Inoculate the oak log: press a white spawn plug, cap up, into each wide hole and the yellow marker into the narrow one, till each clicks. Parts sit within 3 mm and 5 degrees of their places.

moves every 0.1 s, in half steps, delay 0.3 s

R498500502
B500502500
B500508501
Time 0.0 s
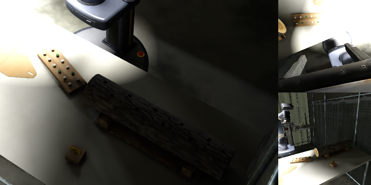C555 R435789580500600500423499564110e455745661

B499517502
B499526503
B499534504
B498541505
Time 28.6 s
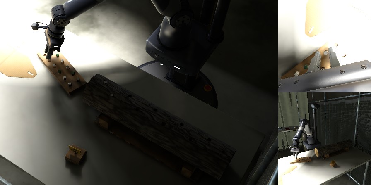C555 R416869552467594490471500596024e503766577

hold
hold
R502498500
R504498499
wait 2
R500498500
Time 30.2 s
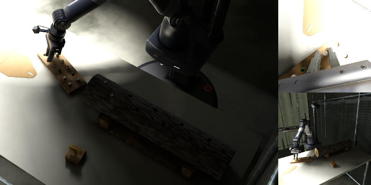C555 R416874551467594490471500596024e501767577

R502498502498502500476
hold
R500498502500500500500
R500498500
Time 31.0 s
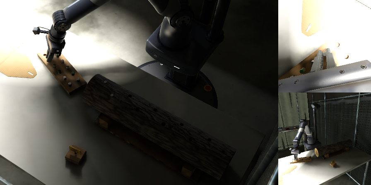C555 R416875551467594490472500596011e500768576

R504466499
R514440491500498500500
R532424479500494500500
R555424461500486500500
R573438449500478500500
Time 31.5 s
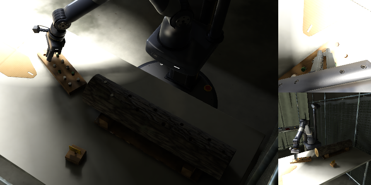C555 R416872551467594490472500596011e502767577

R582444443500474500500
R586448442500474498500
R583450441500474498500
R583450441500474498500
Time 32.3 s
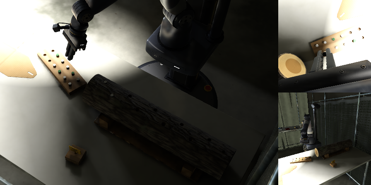C555 R445845529471594481445500583011e529751577

R585464440500474500500
R589476439500474500500
R592490435500474498500
R588504435500474498500
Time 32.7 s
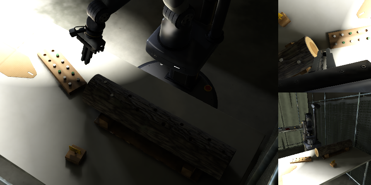C555 R463834516476594476429500571011e540748579

R590514435498472498500
R591522437498474498500
R583522441500484500500
R578522446500492500500
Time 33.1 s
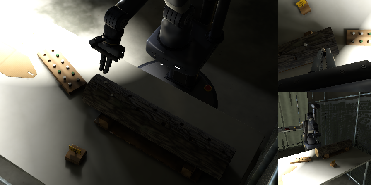C555 R483831501481594472417499555011e546747578

R557516461
R536510476
R516502490
hold
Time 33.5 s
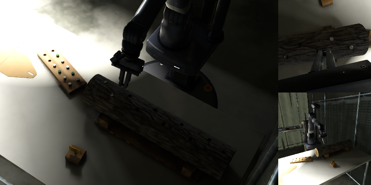C555 R501836487485594470410499544011e548748574

hold
hold
R498500500
hold
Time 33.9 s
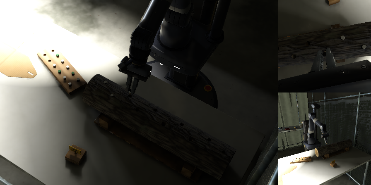C555 R506838484485594469410500543011e549748572

R498504502
R498510502
R498514502
R498514502
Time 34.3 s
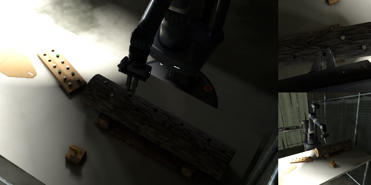C555 R506838484485594469410500544011e548748572

R500512502
R500512500
R500512500
R500512502500500500510
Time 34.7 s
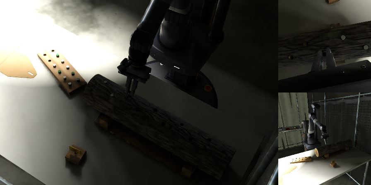C555 R506841484485594469410500544011e548748571

R500508502500500500507
hold
hold
R498498500
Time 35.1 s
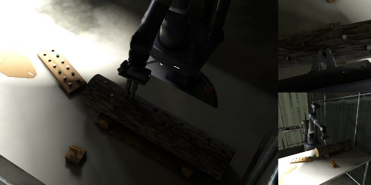C555 R506844484485594469410500544015e547749570

R497492497
R495488495
hold
hold
hold
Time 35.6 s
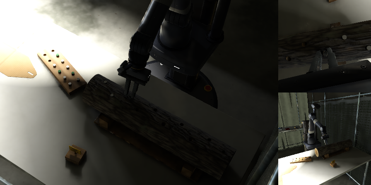C555 R506843483485594469410500544018e547749570

R500498502500500500482
hold
hold
hold
R500506500
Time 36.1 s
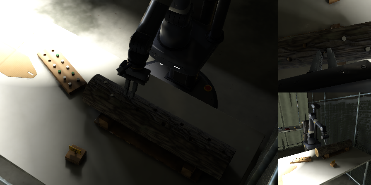C555 R505842483485594469410500544012e547749570

R500516500
R500522502
R498522502
R498524502
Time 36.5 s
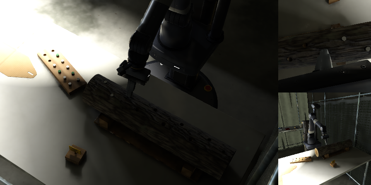C555 R505843483485594469410500544000e547749569

hold
hold
hold
R500510502
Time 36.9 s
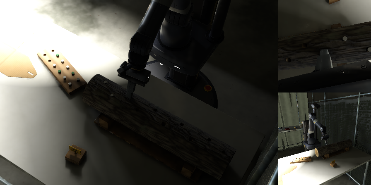C555 R505844483484594468410500543000e547749569

R499496504502500498524
R490476508
R477462517
R452466535500506500500
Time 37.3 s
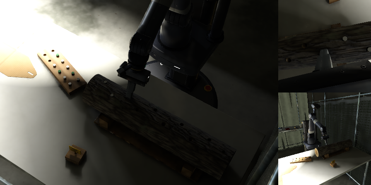C555 R505844483485594469410500543000e547749569

R427478551500514500500
R415488560500520500500
R411490563500524502500
R409494563502528502500
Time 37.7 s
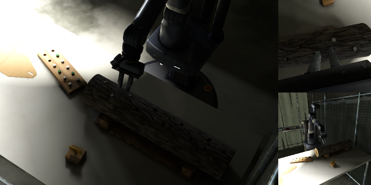C555 R498838488484594469411501546024e547748573

R408500563502528500500
R409510563500528500500
R411516563500528502500
R415528560500528502500
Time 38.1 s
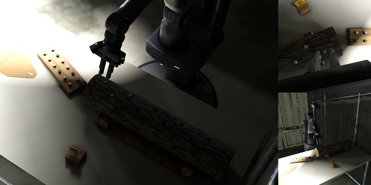C555 R478836502479594473422500562024e544748576

R415536560500528500500
R416540557500528500500
R416542557500528502500
R418544557500528502500
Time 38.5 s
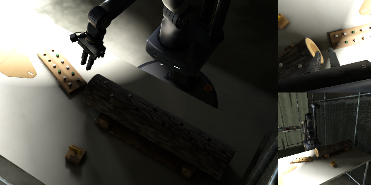C555 R459841516474594478437501577024e537749576

R421544558500526502500
R420544557500524502500
R422546554500520500500
R433556548
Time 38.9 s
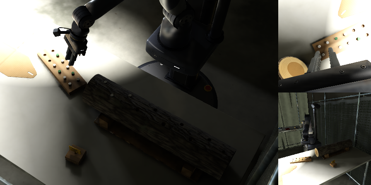C555 R441851529470594484455501589024e525753575

R447564538
R470552521500500502500
R490536508
R500516502
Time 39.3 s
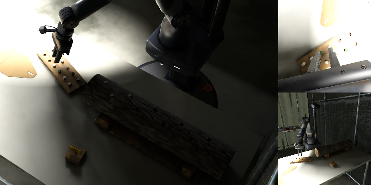C555 R425863541469594488465501594024e512760575

R500506502
hold
R502498500
hold
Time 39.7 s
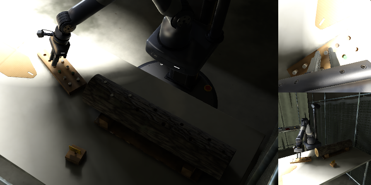C555 R422870543468594488465500594024e506764574

hold
R502504502
R500510502
R500518500
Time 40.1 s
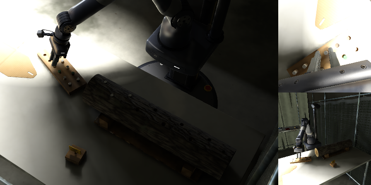C555 R422870543468594488465500594024e506764574

R500520500
R502518500
R502514502
hold
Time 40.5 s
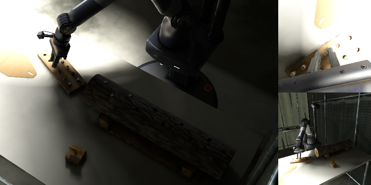C555 R422873543468594488465500594024e505765574

hold
R500498500500500500476
hold
hold
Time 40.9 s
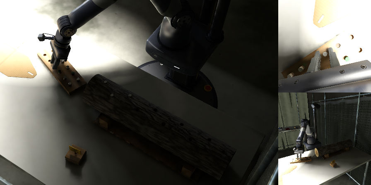C555 R422875543468594488465500594024e503766573

hold
R502496502
R502484502
R504468499
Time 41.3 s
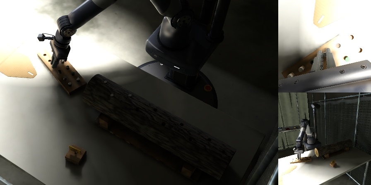C555 R422875543468594488465500594011e503767573

R512444491
R525424482500498500500
R546420465500488500500
R563430453500480500500
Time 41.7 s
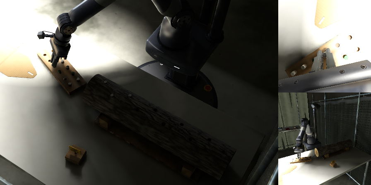C555 R423870543468594488465500594011e505765574

R572438445500476500500
R573440443500474498500
R573444443500474498500
R573444443500476500500
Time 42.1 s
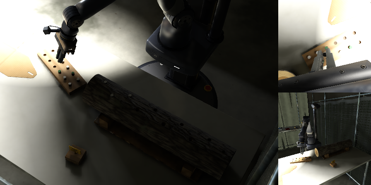C555 R433854534469594485456500590011e517757574

R575444442500476500500
R573446443500474498500
R575452442500474498500
R577460440500476500500
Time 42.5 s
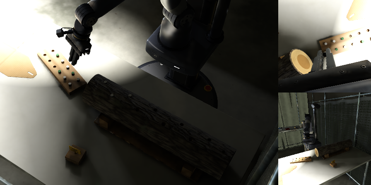C555 R449841520472594480439499580011e529752575

R582472437500476500500
R586484434498476498500
R584498434498476498500
R582508435500474500500
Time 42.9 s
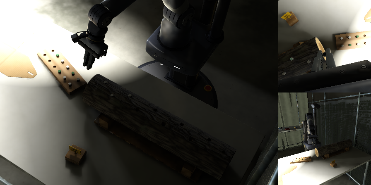C555 R466832507477594475425499566011e538749576

R586514434500474500500
R586516434500476498500
R584516434498476498500
R582516437498476500500
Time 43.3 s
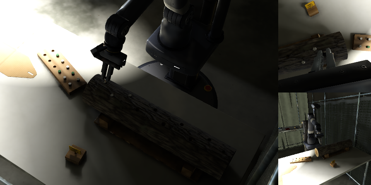C555 R485832491482594471414499551011e543748573

R581514439500484500500
R572512445
R553510460
R531504475
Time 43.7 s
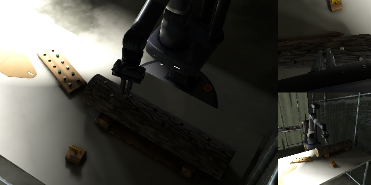C555 R503836476487594468406499535011e545750567

R514502491
hold
R498498502
hold
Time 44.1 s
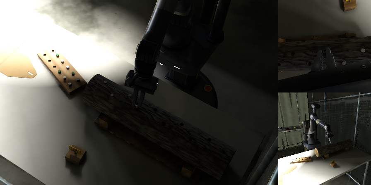C555 R513838468488594468406500534011e547751562

hold
hold
R497498503
hold
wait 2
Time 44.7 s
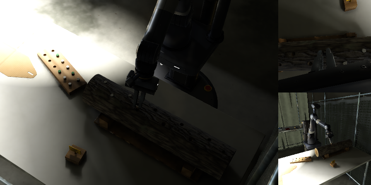C555 R513838468488594468406500534011e547751561

R498504502
R500510502
R500514502
R500514502
R498514502
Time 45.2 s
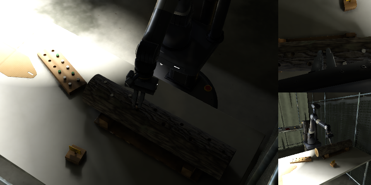C555 R513838468488594468406500534011e547751561

R498512502
R500512502
R500512502500500500510
R498508502500500500507
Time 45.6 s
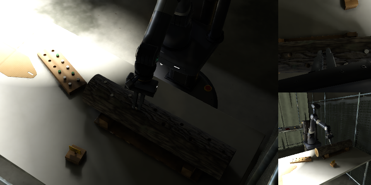C555 R513842468488594468406500534011e547752560

hold
hold
hold
R500494498
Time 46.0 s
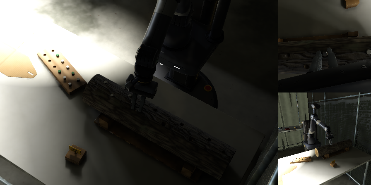C555 R513844468488594468406500534018e546752559

R497490497500500500482
R497492497
hold
hold
R500500502
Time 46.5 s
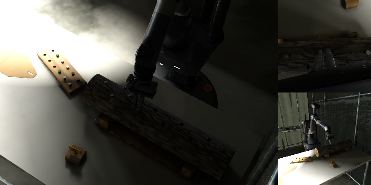C555 R513843467488594468406500534005e546752559

R500510502
R500522502
R498524502
R500528502
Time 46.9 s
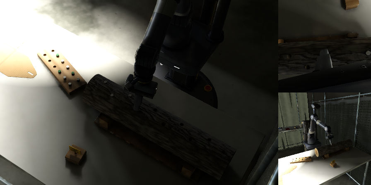C555 R513843467488594468406500534000e546753559

R500530502
hold
hold
R500514502
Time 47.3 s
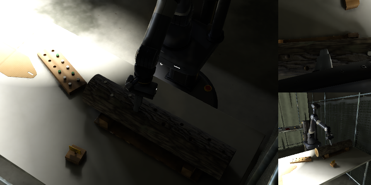C555 R513844467488593467406500534000e546753559

R499498504504500499524
R492480510
R482462518
R460466540498504498500
R438480563500510500500
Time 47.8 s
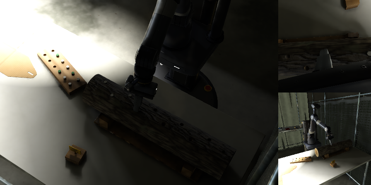C555 R513844467488594468406500534000e546753559

R424488574500520500500
R419490577500526500500
R419492579500528500500
R419492579500530500500
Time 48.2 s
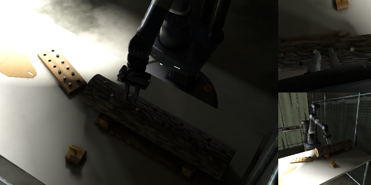C555 R504838476487594468407500538024e545750566

R419494577500530502500
R419498577502528502500
R421506579502528500500
R421514579500530500500
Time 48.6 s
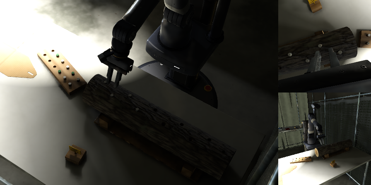C555 R487836493481594471417501556024e544748574

R421524577500530502500
R422532575500530502500
R426540572500530500500
R428546571500528500500
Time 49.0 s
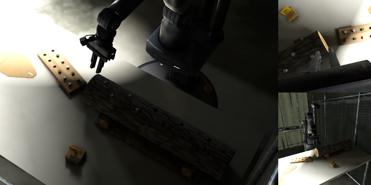C555 R469837511476594476432501573024e541748577

R428548571502528502500
R427546569502528502500
R427546569500524500500
R431552568500518500500
